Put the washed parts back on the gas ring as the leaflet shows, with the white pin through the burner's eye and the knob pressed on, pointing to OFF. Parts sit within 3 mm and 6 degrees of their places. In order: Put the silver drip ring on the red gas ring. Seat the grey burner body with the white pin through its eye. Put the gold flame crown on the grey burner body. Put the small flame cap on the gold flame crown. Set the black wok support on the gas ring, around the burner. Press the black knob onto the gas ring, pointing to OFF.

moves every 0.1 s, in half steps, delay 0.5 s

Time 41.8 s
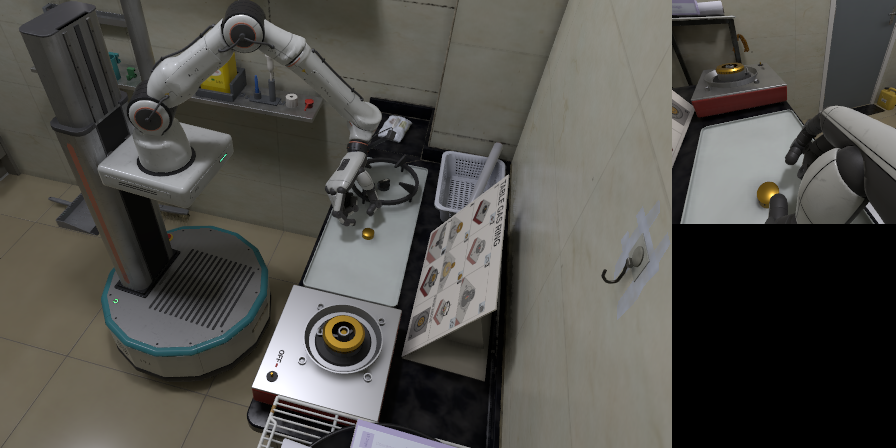C546 R523755500535580452423496436027t523532655i524600657m508562605r486557594l470555585e445641552

hold
hold
hold
R507508488
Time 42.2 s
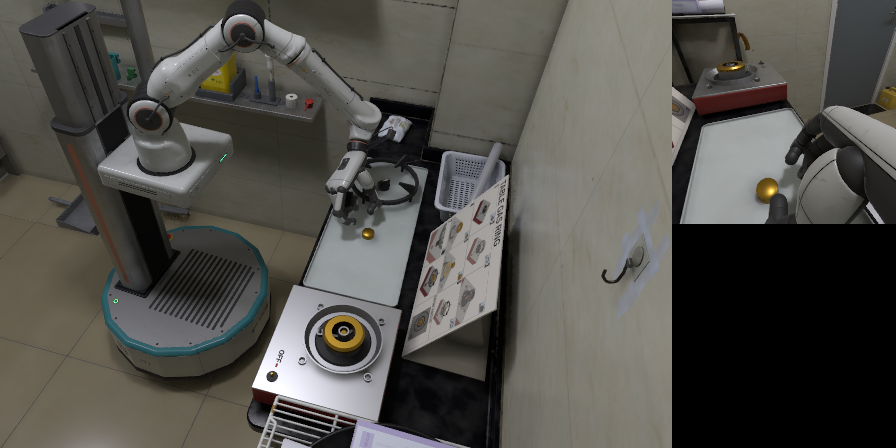C546 R523756500536581453424496436027t523532655i524600657m508562605r486557594l470555585e445640551

R517518477
R520530474
R519534477
R510532483
R502526493
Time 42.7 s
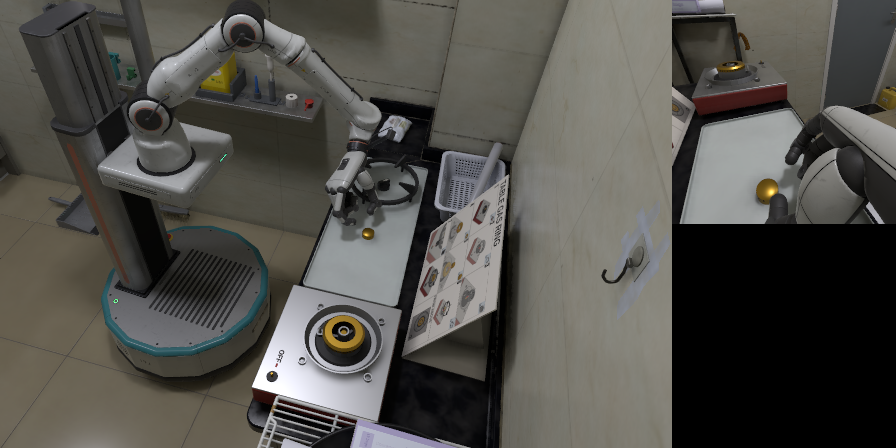C546 R524756500536581453424496436027t523532655i524601657m508562605r486557594l470555585e446641551

R498514501
hold
hold
Rt500505500i500497500
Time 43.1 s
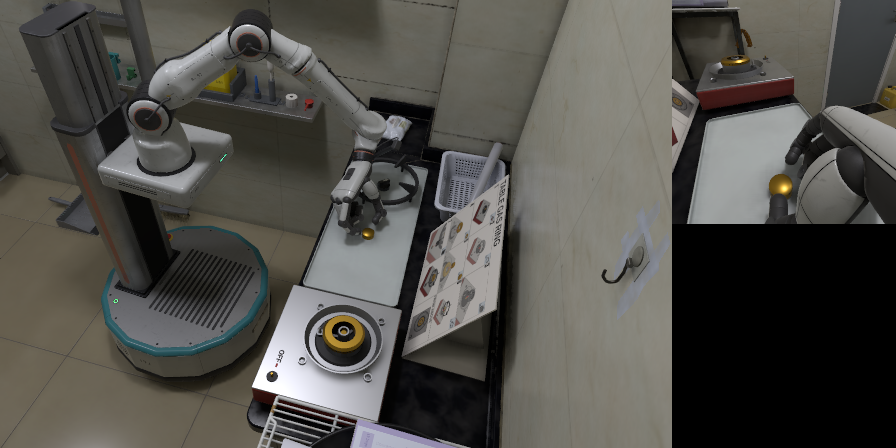C546 R528764494535581453423496436027t523532655i524601657m508562605r486557594l470555585e451648549

Rt500507500i500495500
Rt501506500i501495500
Rt501504500i501494500
Ri500494500
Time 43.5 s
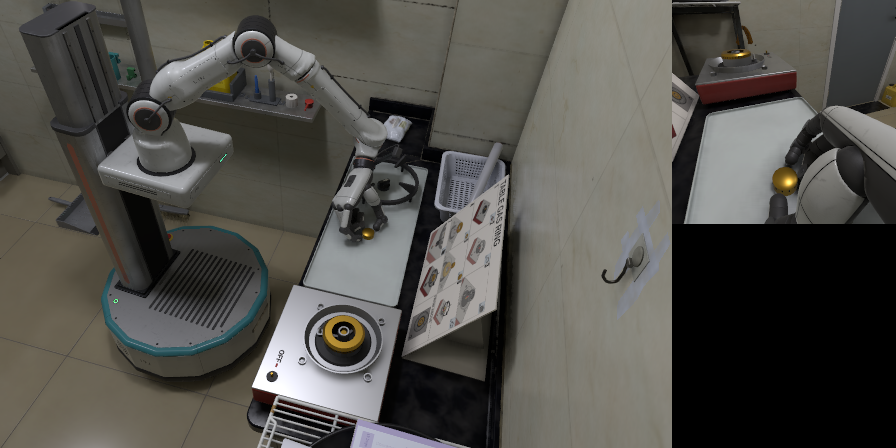C546 R528766494536581453424496436027t523532655i524601657m508562605r486557594l470555585e451649549

Ri500494500
Rt500498500i500498499r500500499
Rt500502498i501496497m501500498r500501497l501500498
Rt500506497i501493496m501500495r500500496l501501496
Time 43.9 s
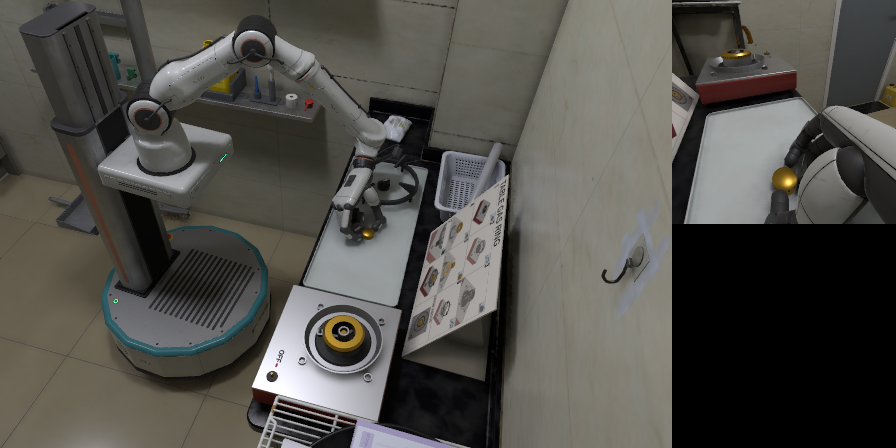C546 R528766494536581453424496436019t524539655i524596657m508562605r486557594l470555585e451649549

Rt500508497i501493497r500500496
Rt501509498i501492498m500500495r500500496l501501496
Rm500500496r500500496l501501496
Ri501492498m500500496r500500496
